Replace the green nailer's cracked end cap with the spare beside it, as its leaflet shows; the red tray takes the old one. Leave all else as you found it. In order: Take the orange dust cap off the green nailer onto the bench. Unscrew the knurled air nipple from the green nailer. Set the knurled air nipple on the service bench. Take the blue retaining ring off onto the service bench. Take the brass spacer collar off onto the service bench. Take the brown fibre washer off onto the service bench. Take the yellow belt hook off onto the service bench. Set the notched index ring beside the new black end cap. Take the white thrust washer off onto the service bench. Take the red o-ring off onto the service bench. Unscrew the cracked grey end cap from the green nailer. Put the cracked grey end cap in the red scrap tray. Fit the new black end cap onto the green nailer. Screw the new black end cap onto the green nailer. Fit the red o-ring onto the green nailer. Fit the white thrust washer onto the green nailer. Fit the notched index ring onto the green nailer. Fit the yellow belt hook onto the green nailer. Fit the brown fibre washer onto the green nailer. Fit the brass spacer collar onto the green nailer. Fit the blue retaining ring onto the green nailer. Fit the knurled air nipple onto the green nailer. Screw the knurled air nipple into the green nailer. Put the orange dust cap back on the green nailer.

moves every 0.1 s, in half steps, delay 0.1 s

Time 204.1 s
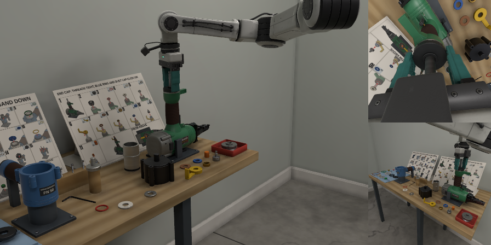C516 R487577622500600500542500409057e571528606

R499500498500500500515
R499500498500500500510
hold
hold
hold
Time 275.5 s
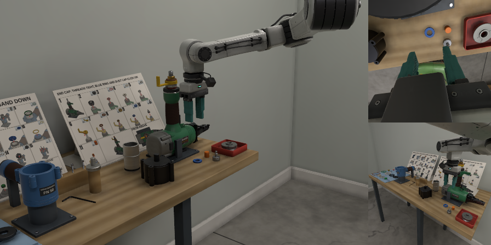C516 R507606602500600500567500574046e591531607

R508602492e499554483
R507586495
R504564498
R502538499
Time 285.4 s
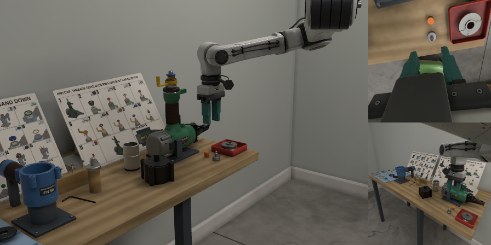C516 R523608604500600500567500574041e607534604

R513586494e501548482
R505564498e499532487
R502538499e497520493
R500514500
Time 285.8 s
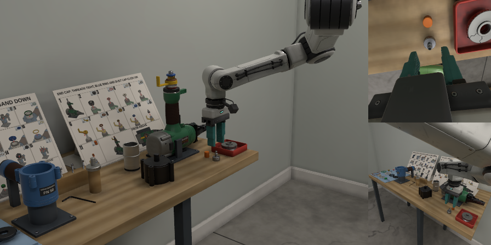C516 R525625603500600500567500574041e607542601

hold
hold
R500500500
R500504500
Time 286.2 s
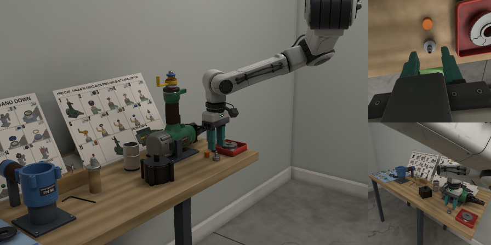C516 R525626603500600500567500574041e607542601

R500520500
R500536500
R500542500
R500538500
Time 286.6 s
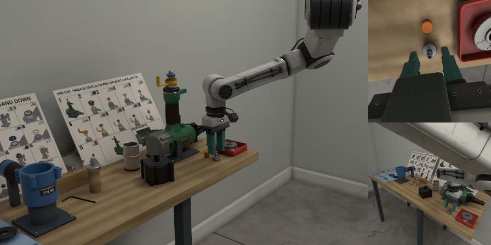C516 R525632604500600500567500574041e606546600

R502530499
R502522499
R500510500
hold
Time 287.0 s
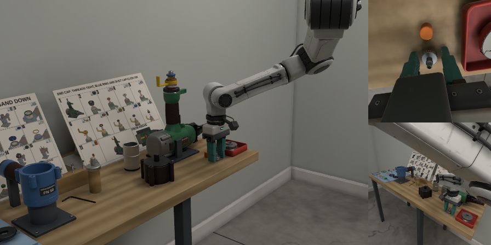C516 R525637603500600500567500575041e605549598

hold
R500500500500500500460
hold
hold
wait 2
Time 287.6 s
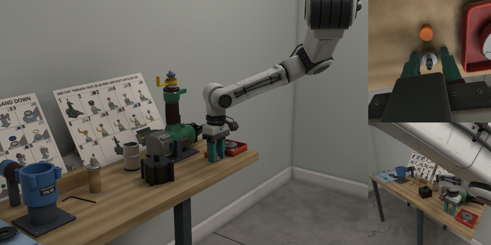C516 R525638603500600500567500575030e605549598

hold
R500498500
hold
R500486500
R498464501e507476510
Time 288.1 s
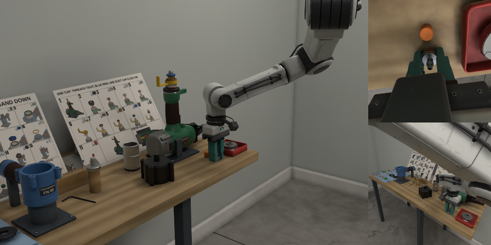C516 R525637603500600500567500575025e605548599

R496438502500496500500e505462517
R491416504500490500500e502452521
R485406506500482500500e498440525
R482404508500474500500
